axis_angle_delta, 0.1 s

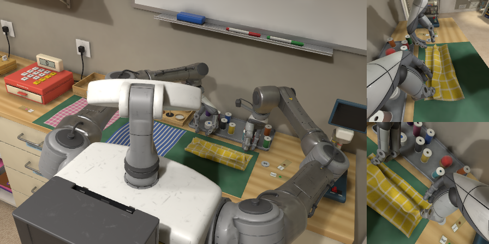R 697 -95 50, -47 -1 -88, 88 12 -47, 24, tips 15 31 134, 25 71 136, 7 71 135, -12 71 132. L 702 90 56, -49 0 -87, -26 95 14, 24, tips 15 -31 134, 25 -70 136, 6 -71 136, -11 -71 131. Base. Camera -366 -244 851, 77 30 -56, 41 -91 7

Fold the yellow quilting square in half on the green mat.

right position: 0.9 0.0 0.3; rotation: 0.16 -0.97 0.18 5.5; gripper: 2.5; thumb: 0.0 0.0 0.0; index: 0.1 -0.1 0.0; middle: 0.0 0.1 0.1; ring: 0.0 0.0 0.0
left position: 0.7 0.1 0.3; rotation: 0.06 -0.99 0.10 5.0; gripper: 2.4; thumb: -0.1 0.0 0.0; index: 0.0 -0.1 0.0; middle: 0.0 -0.1 0.0; ring: 0.0 0.0 0.0
base: 0.0 0.0 0.0
